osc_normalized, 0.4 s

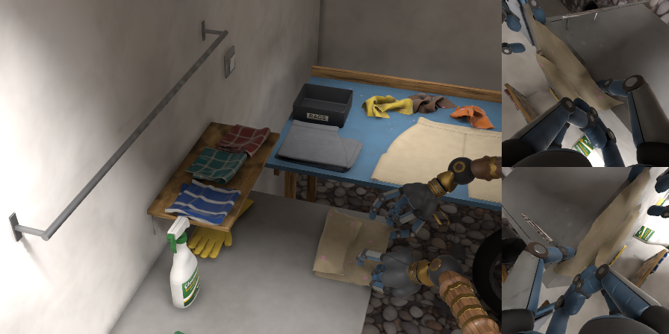R 368 -269 940, 69 38 -62, 67 -1 74, 65, tips 0 -42 179, -25 0 113, 0 43 179, 16 0 147. L 367 -64 937, 64 -44 -63, -70 0 -72, 65, tips 0 42 179, -25 0 113, 0 -42 179, 16 0 147. Base. Camera 279 1205 2206, 27 -76 -59, -95 -32 -1

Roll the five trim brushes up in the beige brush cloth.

[0.000, -0.002, 0.014, 0.000, 0.000, 0.000, 0.34, 0.000, 0.000, 0.000, 0.000, 0.000, 0.000, 0.000, 0.000, 0.000, 0.000, 0.000, 0.000, -0.017, -0.001, 0.018, 0.000, 0.000, 0.000, 0.34, 0.000, 0.000, 0.000, 0.000, 0.000, 0.000, 0.000, 0.000, 0.000, 0.000, 0.000, 0.000, 0.000, 0.000, 0.000]
